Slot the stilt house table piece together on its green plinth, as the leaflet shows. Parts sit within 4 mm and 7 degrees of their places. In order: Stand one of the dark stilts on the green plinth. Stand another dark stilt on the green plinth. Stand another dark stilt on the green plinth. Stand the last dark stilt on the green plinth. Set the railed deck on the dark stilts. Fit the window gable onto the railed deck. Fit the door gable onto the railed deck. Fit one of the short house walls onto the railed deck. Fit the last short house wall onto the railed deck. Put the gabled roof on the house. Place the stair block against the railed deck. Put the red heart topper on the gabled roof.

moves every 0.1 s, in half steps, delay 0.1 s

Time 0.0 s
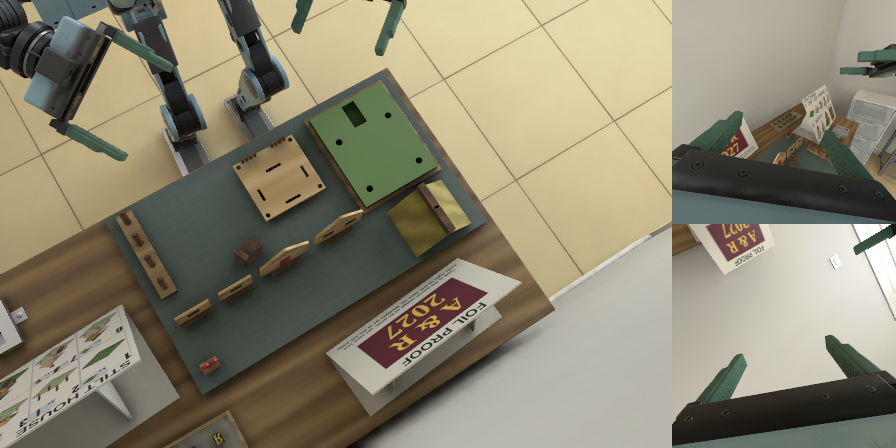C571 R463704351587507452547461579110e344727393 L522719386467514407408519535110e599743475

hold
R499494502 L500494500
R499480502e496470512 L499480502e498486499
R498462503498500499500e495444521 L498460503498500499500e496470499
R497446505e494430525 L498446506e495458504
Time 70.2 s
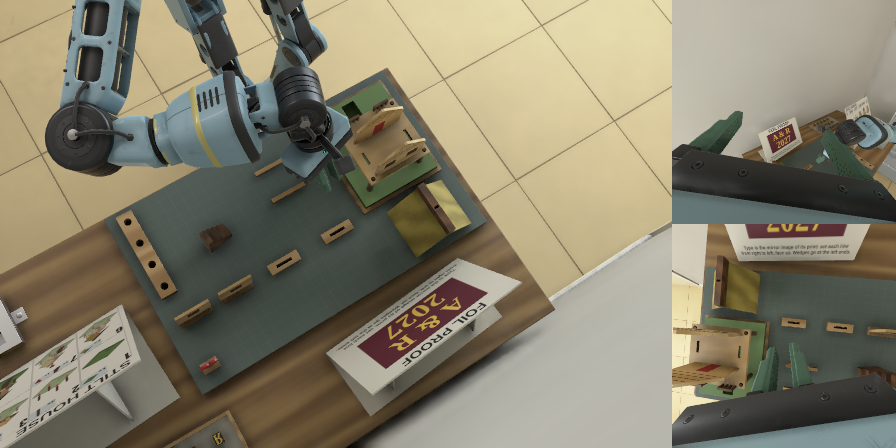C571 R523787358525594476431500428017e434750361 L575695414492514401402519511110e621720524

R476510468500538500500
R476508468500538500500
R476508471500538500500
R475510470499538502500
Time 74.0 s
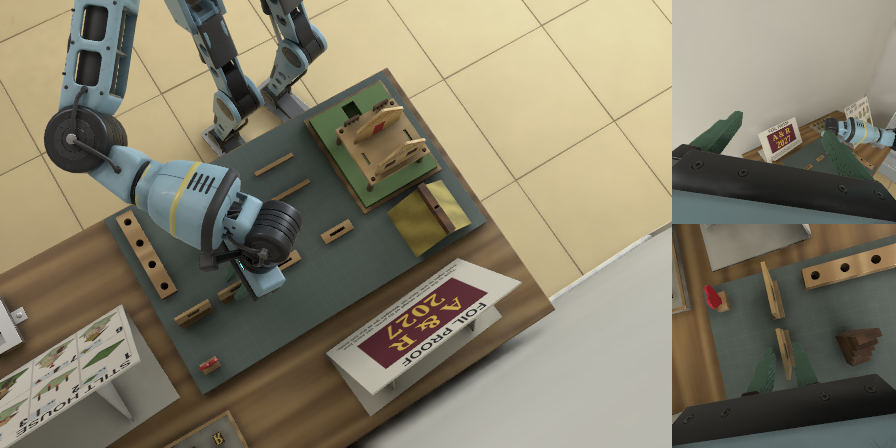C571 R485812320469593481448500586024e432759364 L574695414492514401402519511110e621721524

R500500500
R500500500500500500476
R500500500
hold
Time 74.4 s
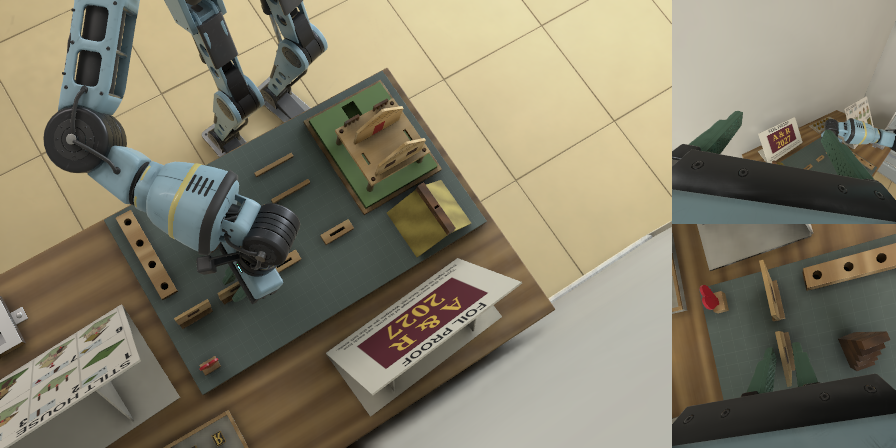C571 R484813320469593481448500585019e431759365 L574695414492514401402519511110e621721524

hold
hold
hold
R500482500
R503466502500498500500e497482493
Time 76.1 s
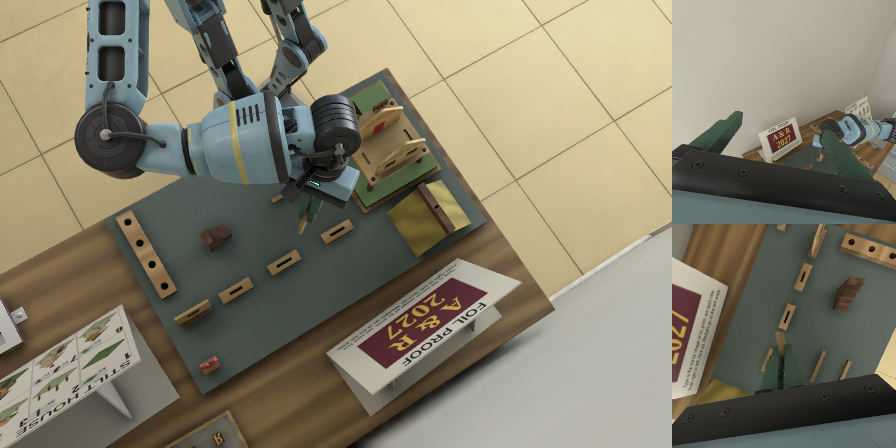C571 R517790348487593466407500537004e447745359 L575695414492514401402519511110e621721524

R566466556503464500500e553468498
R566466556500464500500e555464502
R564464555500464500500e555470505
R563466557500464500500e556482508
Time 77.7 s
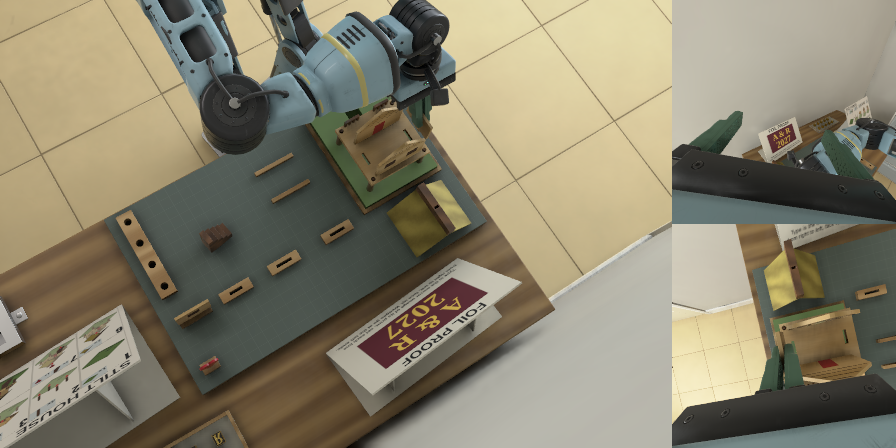C571 R565792390518594470415500448004e487742368 L574695414492514401402519511110e621720524

R500510500
R500504500
R500502500
hold
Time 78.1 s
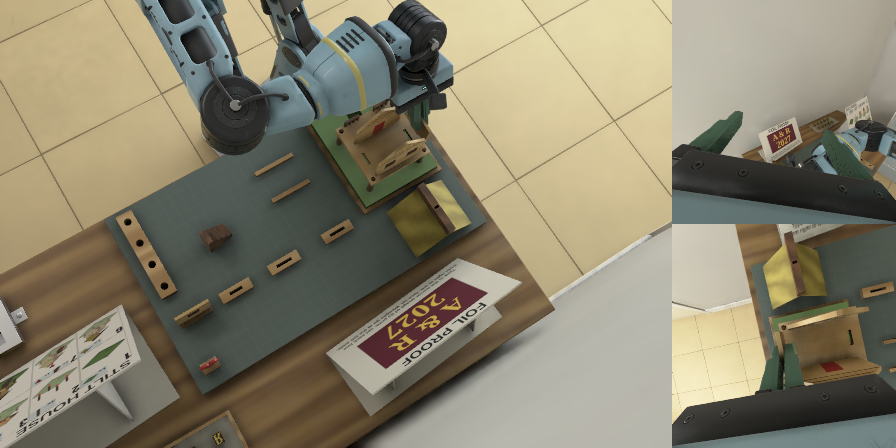C571 R565794390519594470415500448004e487742368 L575695414492514401402519511110e621720524

hold
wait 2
R495500497498500499500
R489500495
R487502494497500500500
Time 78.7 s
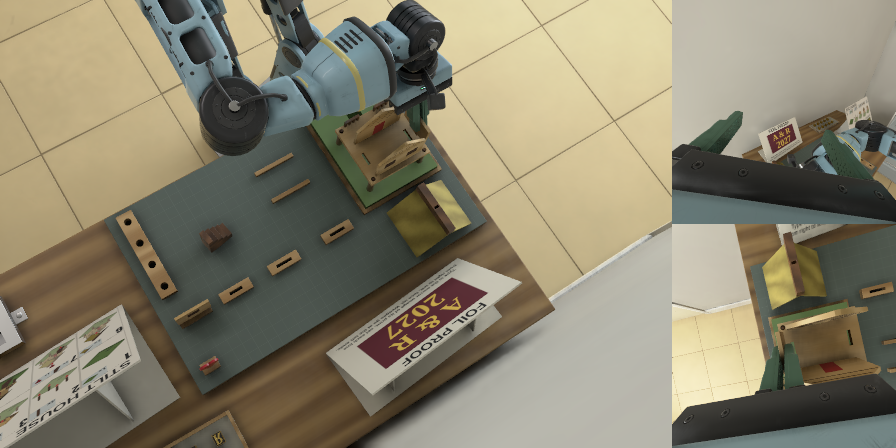C571 R564794390519593469415500448004e486742368 L575695414492514401402519511110e621720524

R490502493
R492502494
R495502497
R497504498
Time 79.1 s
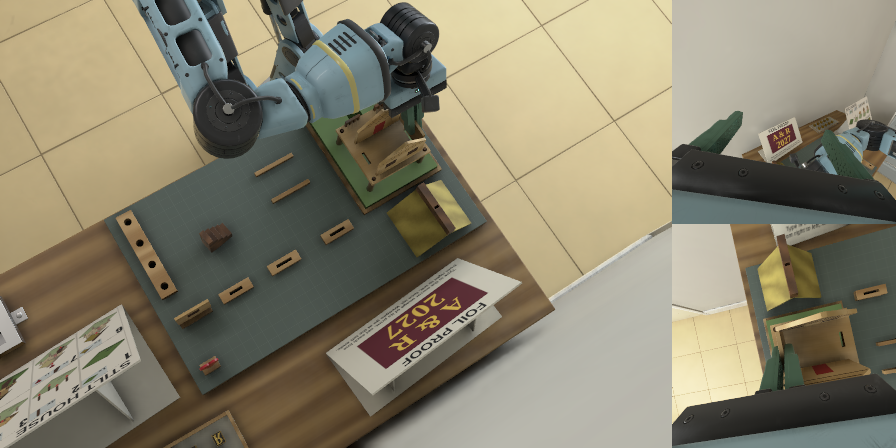C571 R562794388519593468415499448004e484743367 L575695414492514401402519511110e621720524

R498506499
R500508500
R500508500
R500510500
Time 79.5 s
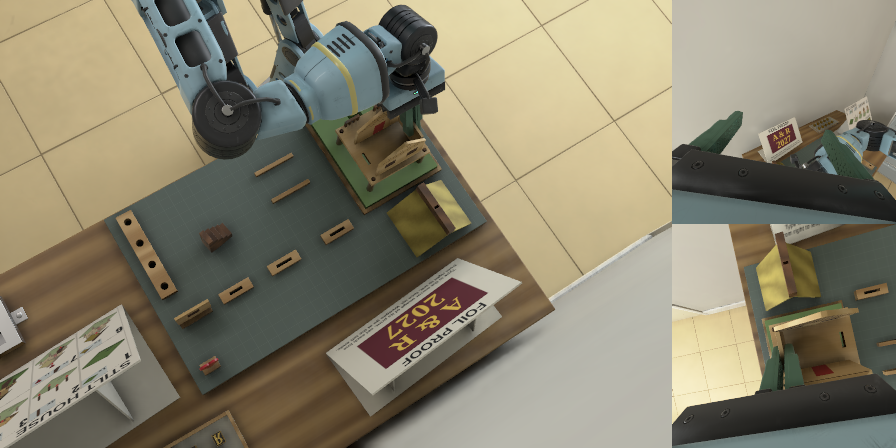C571 R562795388519593468415499448004e484743367 L574695414492514401402519511110e621720524

R500512500
R500506500
hold
hold
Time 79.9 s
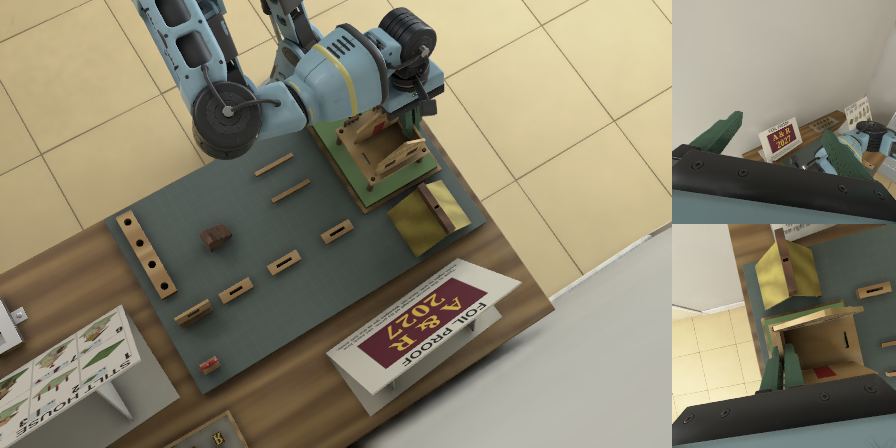C571 R561797388519593468415499448004e484744367 L574695414492514401402519511110e621720524

hold
R500500500500500500513
hold
hold
hold
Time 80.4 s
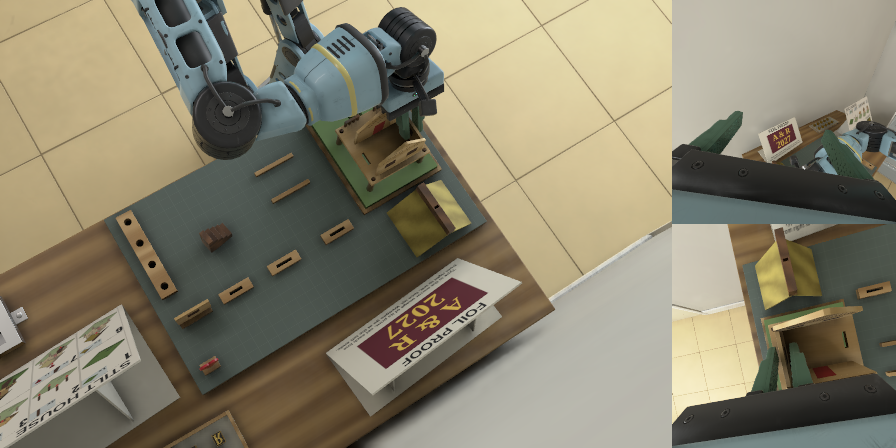C571 R561797388519593468415499448017e484744367 L574695414492514401402519511110e621720524

R500484500
R500456500
R491436491500504500500e494464491
R474434474500514500500e480460483
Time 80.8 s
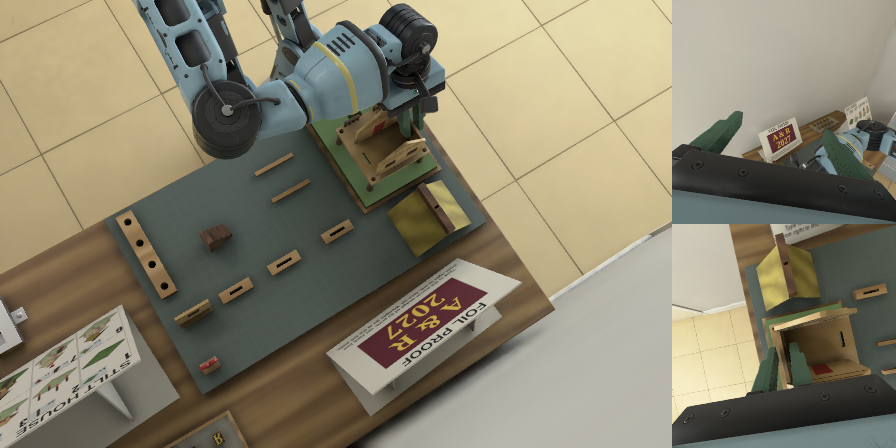C571 R561791388519593468415500448017e483740366 L575695414492514401402519511110e621720524

R455440456500524500500
R440450443500530500500
R430470436500534500500
R427496434502538501500
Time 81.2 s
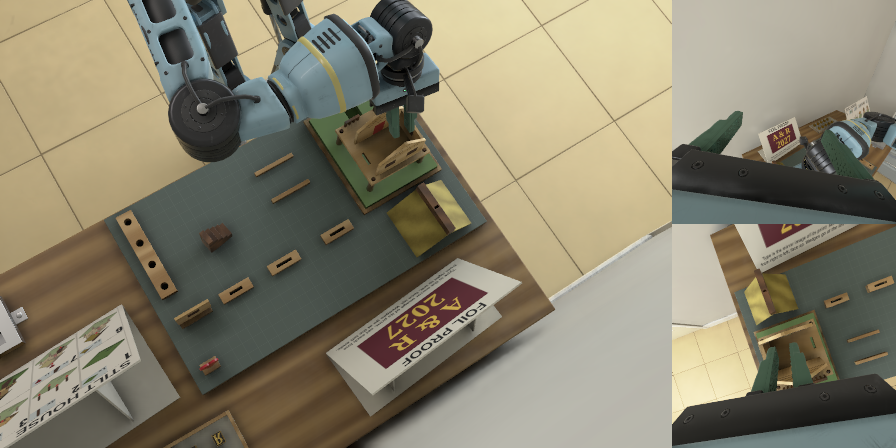C571 R551779378513593465406500465017e473735361 L574695414492514401402519511110e621720524

R427514434502538501500e434502483
R427520434499536502500e432502486
R427520434499536502500e434506490
R427522434500538500500e434508493
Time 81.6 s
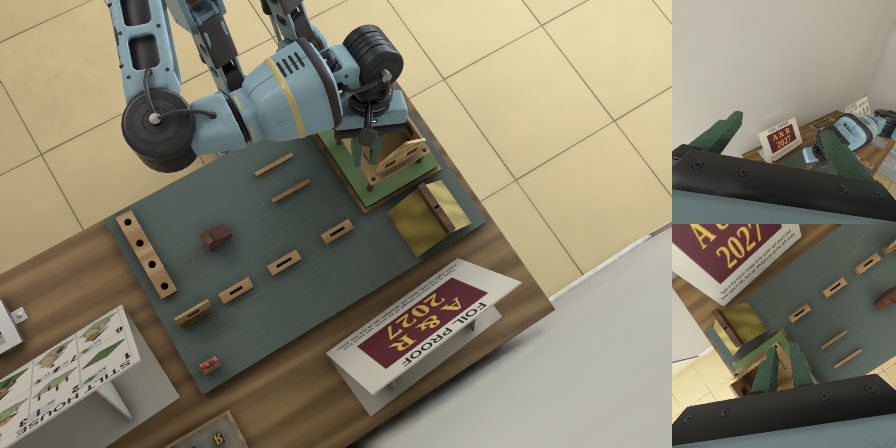C571 R536781365504593464401500489017e461736359 L575695414492514401402519511110e621720524

R427522434500538500500e435506495
R427522434500536500500e438504498
R427520434500536500500
R426522435499538502500
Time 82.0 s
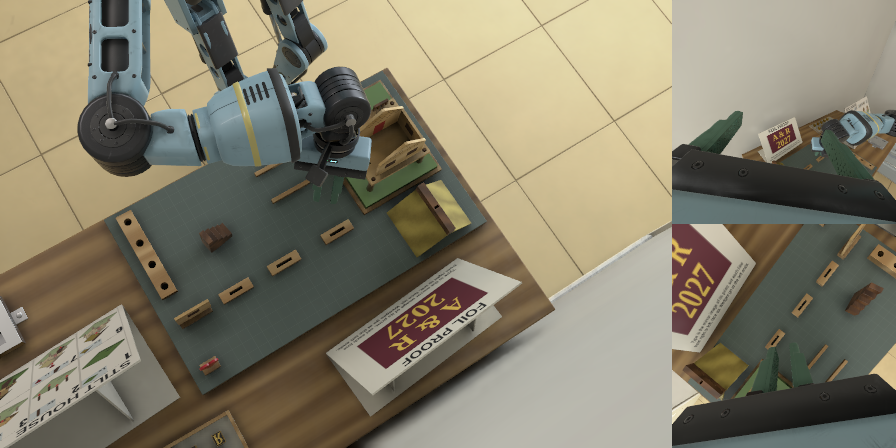C571 R520786351494593464401500517017e447737357 L574695414492514401402519511110e621720524

R428520435499538502500
R427522436500536500500
R426520435500536500500
R426520435500536500500e461496507
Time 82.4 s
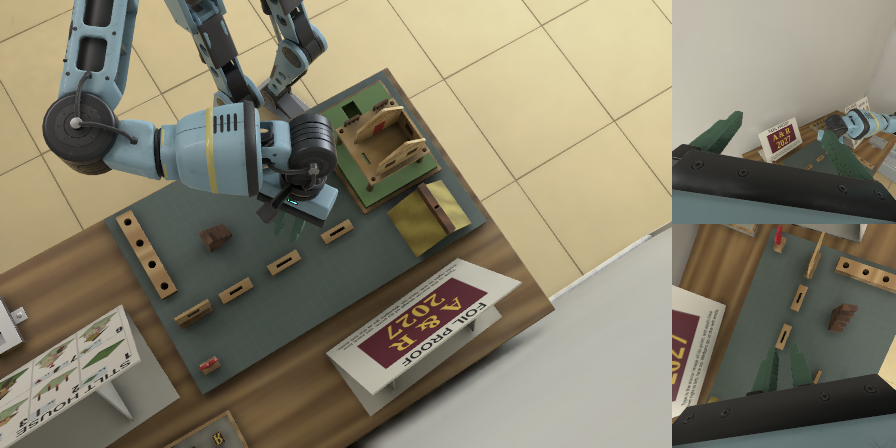C571 R502791335483593468412500547017e433739359 L575695414492514401402519511110e621721523

R428520435500536500500e467494506
R428520435499538502500e471498506
R429524438499536502500e478502507
R429526438498536499500
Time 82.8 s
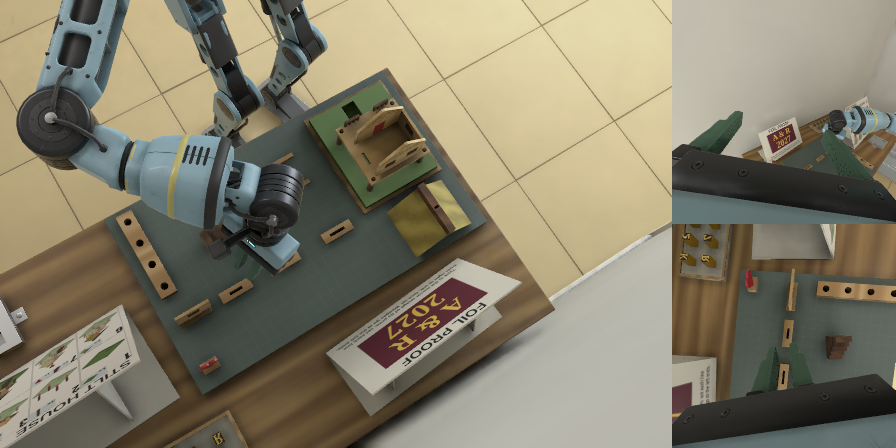C571 R486796320474593474428499570017e427738360 L575695414492514401402519511110e621720524

R436530445498532499507
R451528458500524500500
R469520471500516500500
R483512483499510502500
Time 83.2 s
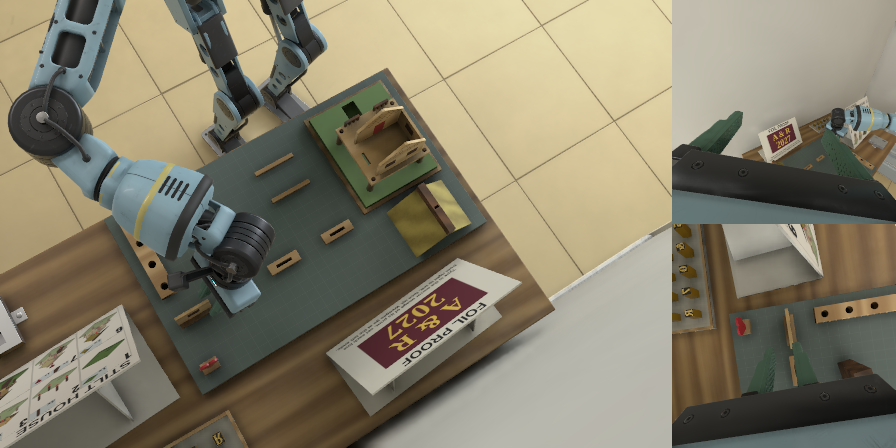C571 R475801310470593480444500583024e425740361 L574695414492514401402519511110e621720524

R492506494
R497502498
hold
hold
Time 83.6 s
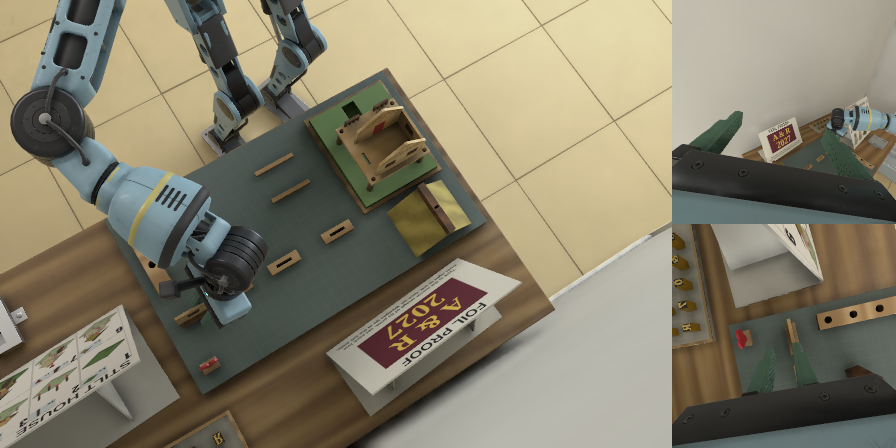C571 R472803308469593481448500585024e425740361 L575695414492514401402519511110e621720524

hold
hold
R487520508
R474538513497500500500
R471546506
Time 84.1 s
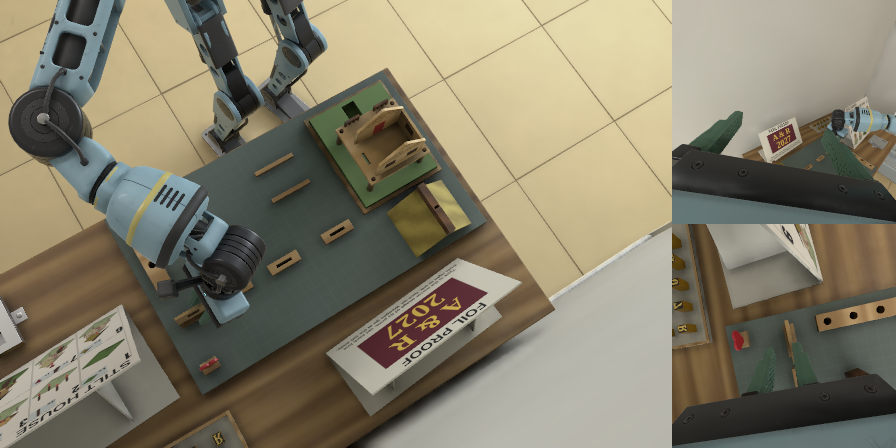C571 R470806309468593481447500585024e424741361 L575695414492514401402519511110e621720524

R481544496500500500500
R489528495
hold
hold
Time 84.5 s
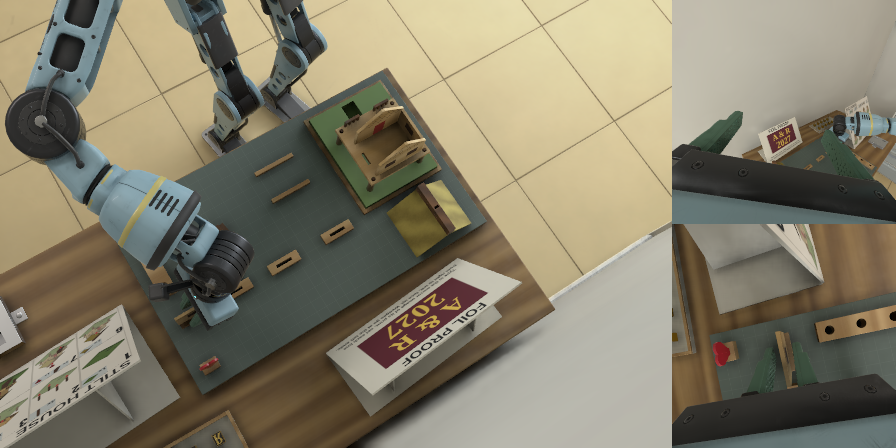C571 R467813309468593480447500585024e422743362 L575695414492514401402519511110e621720524

R500500500500500500476
hold
hold
hold
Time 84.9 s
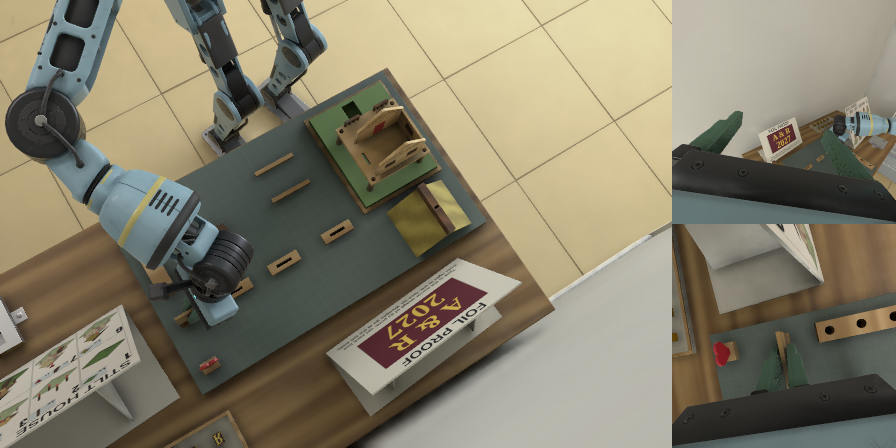C571 R467813309468593480447500585005e422743362 L574695414492514401402519511110e621720524

hold
hold
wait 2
R500482500
R503466502500498500500
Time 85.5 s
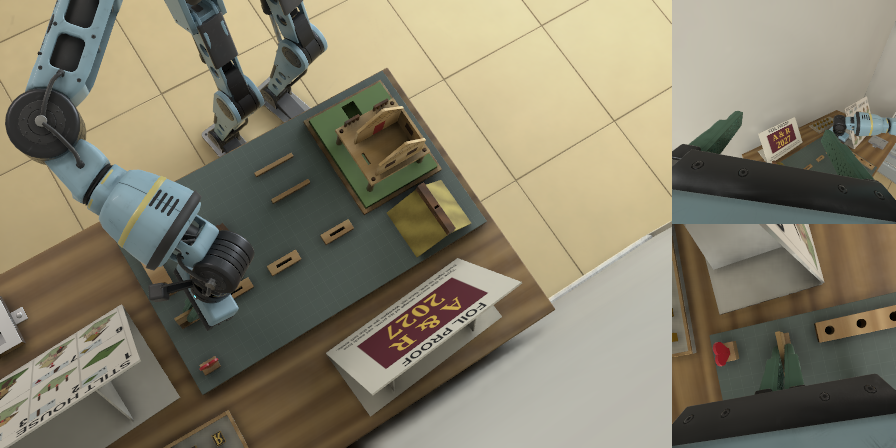C571 R467813309468593480447500585004e422743362 L574695414492514401402519511110e621720524

R520458517500488500500
R537460534500478500500e494482498
R549464545500470500500e497484498
R556470549500466500500e501492498
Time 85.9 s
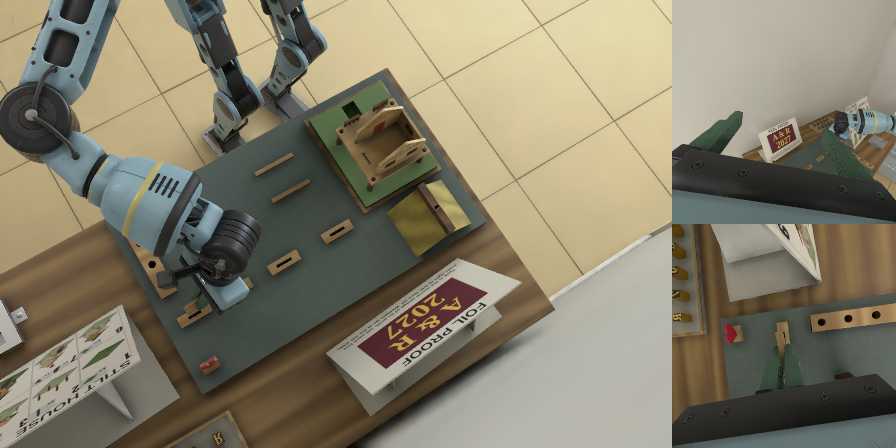C571 R474803315472593475435501576004e420739362 L575695414492514401402519511110e621721524

R557476550500464500500e507494497
R559480552502464501500
R559482552502464501500
R559484552501464498500
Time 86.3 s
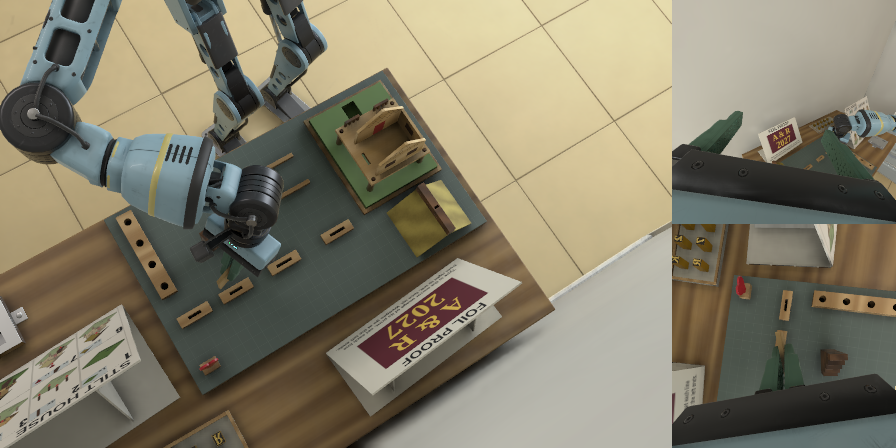C571 R487798326479593469417500556004e423739361 L574695414492514401402519511110e621720524

R557486550501462498500
R559488552500462500500
R558490553500464500500
R558490553500464500500e530498492
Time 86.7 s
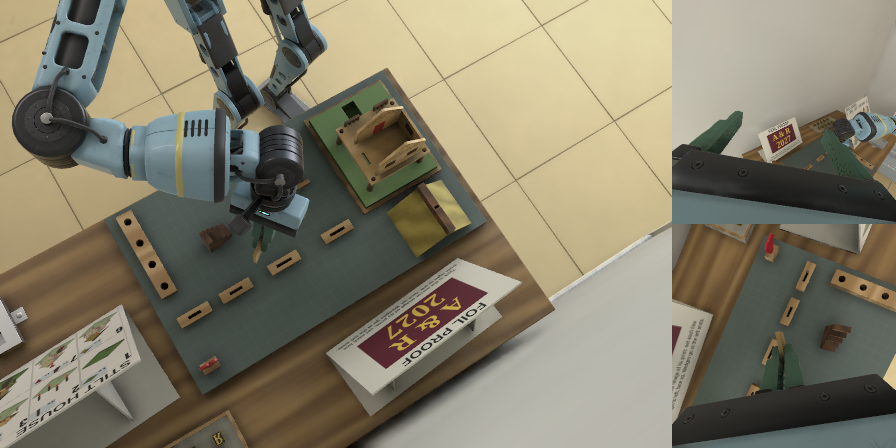C571 R499796338489593464405500530004e428740360 L574695414492514401402519511110e621720524

R559490552500464500500e535496493
R559490552500464500500e537500492
R558490553501464498500e538502495
R557492555503464500500e541502494
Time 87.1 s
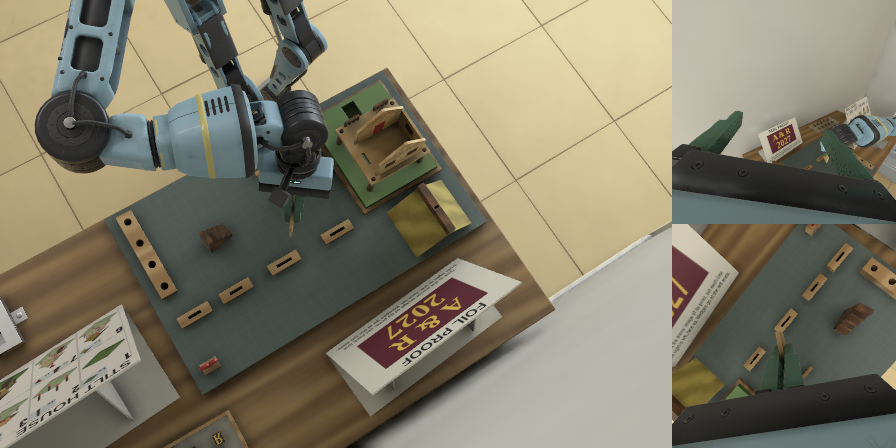C571 R511794348498593462400500507004e434739359 L575695414492514401402519511110e621720524

R561488553500464500500
R560492554500464500500
R558490553501464498500
R558492553501464498500
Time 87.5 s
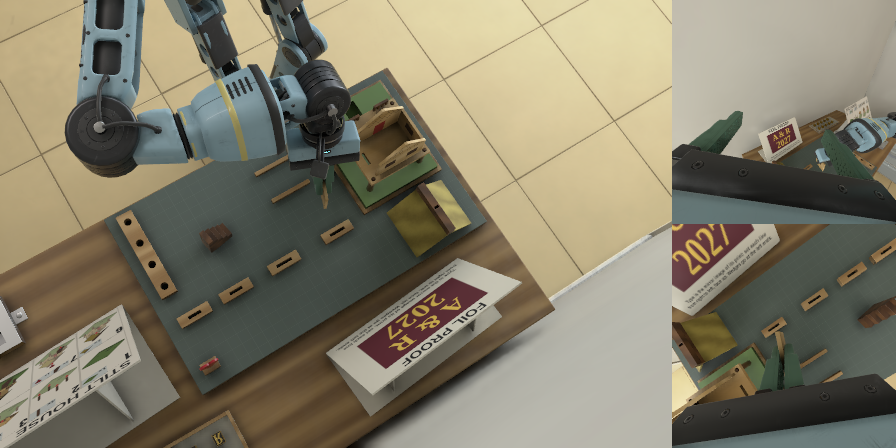C571 R525791361509593464403500476004e446740358 L575695414492514401402519511110e621721523

R557496555500464500500e550498501
R556500552500466500500
R546504542501472498500
R532510530501480498500
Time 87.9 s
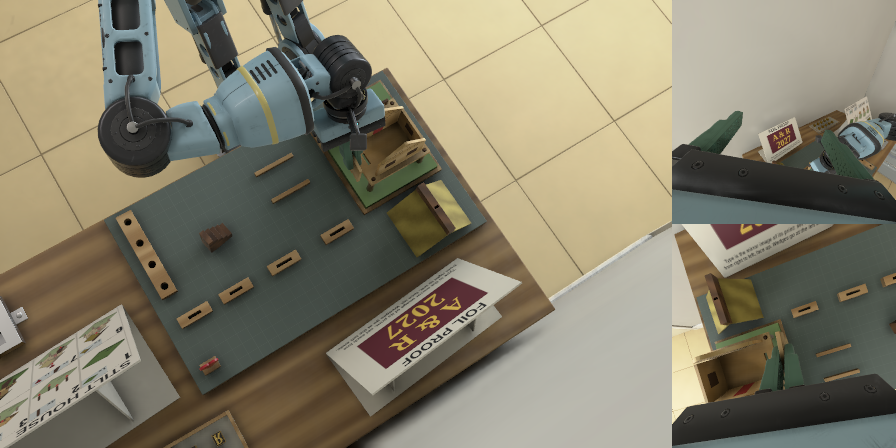C571 R536791371517593467411500454004e454740358 L575695414492514401402519511110e621720524

R517510517500488500500
R507510507500494500500
R503508502
R500506500
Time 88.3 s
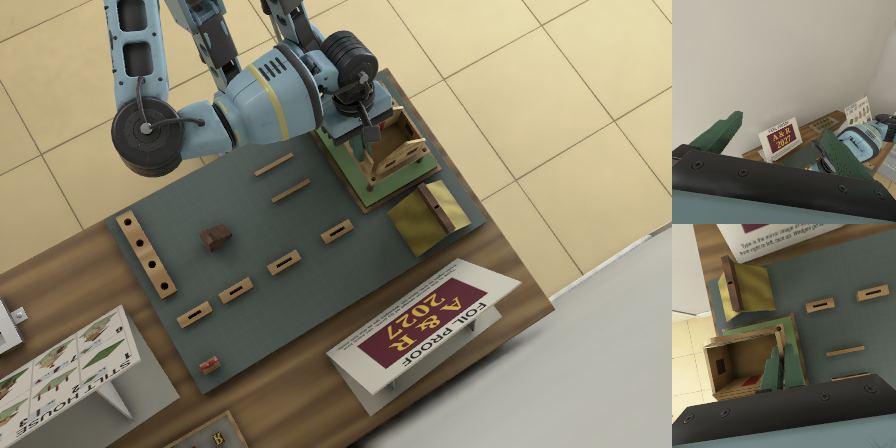C571 R539793374520593469415501447004e458742359 L574695414492514401402519511110e621721524

hold
hold
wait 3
R506502502499500502500
R512506504
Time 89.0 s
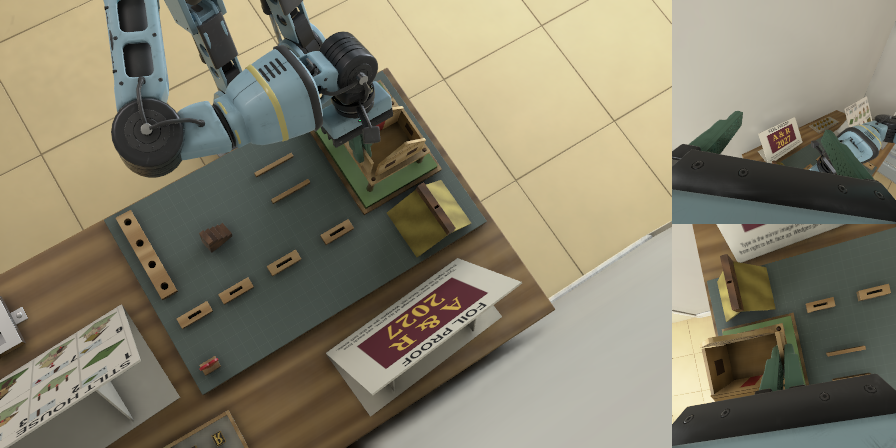C571 R539793374520593469415501447004e458742359 L574695414492514401402519511110e621721524

R513506506497500500500
R511504508
R508502506
R505502503
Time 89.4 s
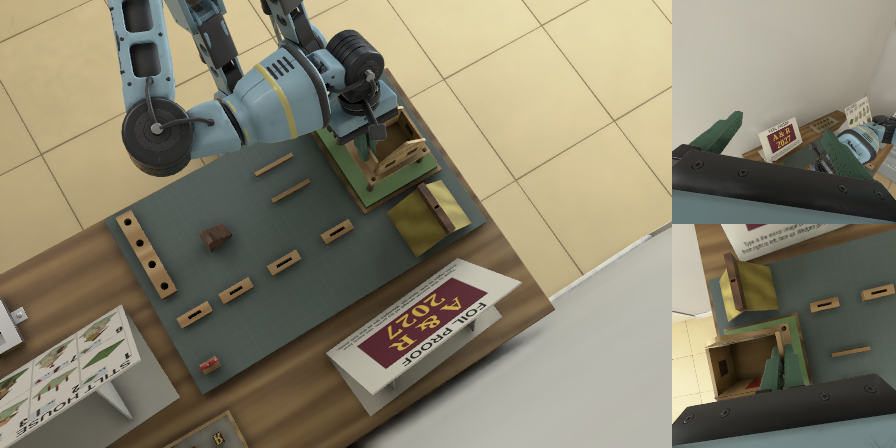C571 R542794376520592467415499447004e461743359 L575695414492514401402519511110e621721524

R502504501
R500506500
R501506498
R501508498
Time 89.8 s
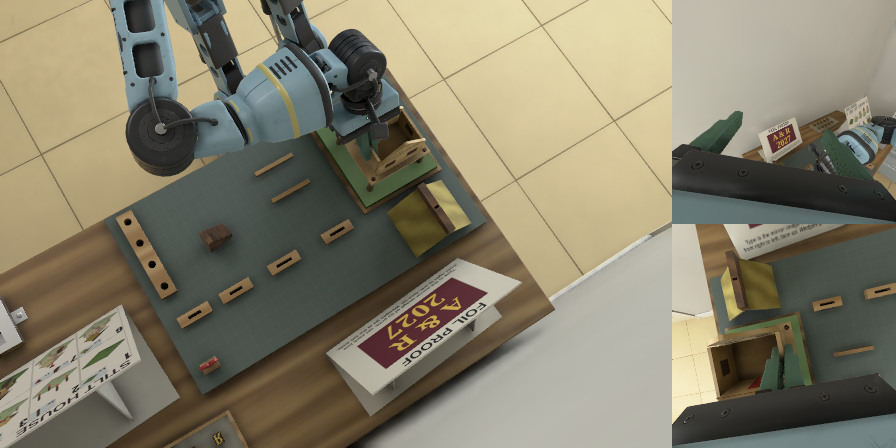C571 R542795376520592467415499447004e462744360 L574695414492514401402519511110e621721524

R500510500
R499510502
R500506500
R500502500
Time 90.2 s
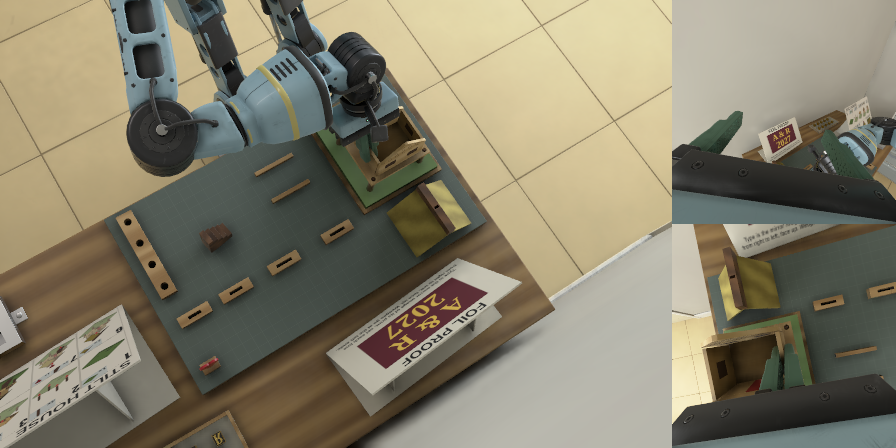C571 R542797376520592467415499447004e462744360 L574695414492514401402519511110e621721524

hold
hold
hold
R500502500500500500513
hold
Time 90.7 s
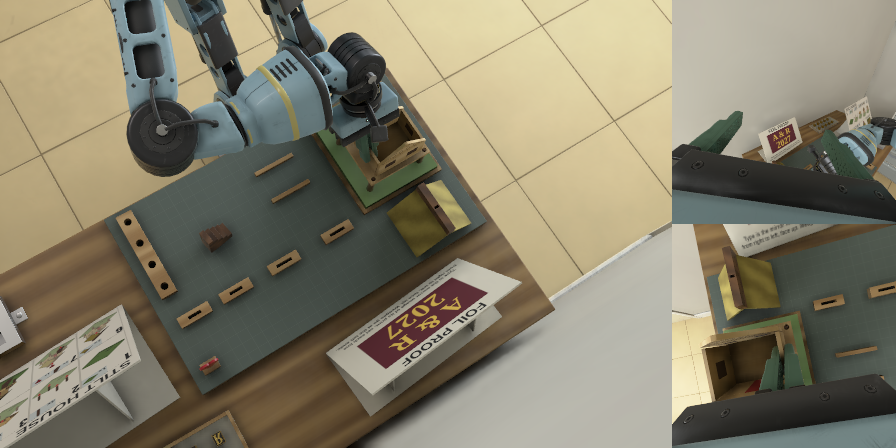C571 R542797376520592467415499447004e462744360 L574695414492514401402519511110e621721524

hold
hold
R500482500
R500456500e502472497
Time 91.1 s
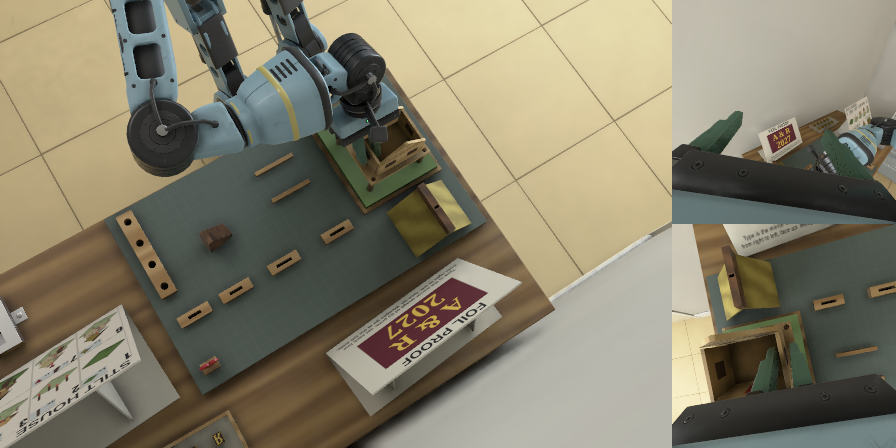C571 R542798376520592467415499447017e462745360 L575695414492514401402519511110e621721524

R505434496502500501500e506460495
R514426490503500502500
R529436479508500506500
R551452465513500506500
